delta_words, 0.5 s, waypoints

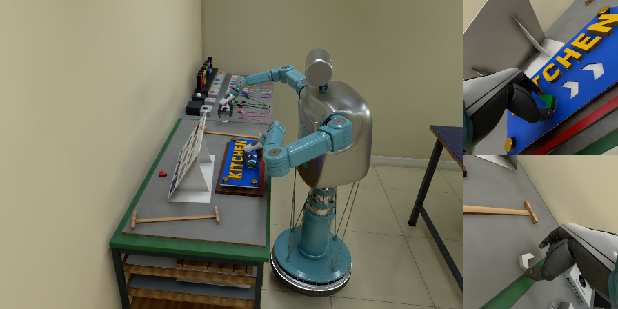R -21 933 2085, -1 100 0, -94 0 -35, 35, tips 15 12 124, 15 81 125, 6 43 74. L 113 919 1491, 0 100 0, 99 0 -10, 19, tips 16 -23 124, 15 -69 125, 7 -45 63. Base. Camera 1820, 1 50 86, 100 -2 0

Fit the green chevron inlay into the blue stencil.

R right 0 tipaway 0 open 1t500499500i500500500m500500500 L down 5 tipaway 0 close 15t500485497i502516496m500500500 B500500500
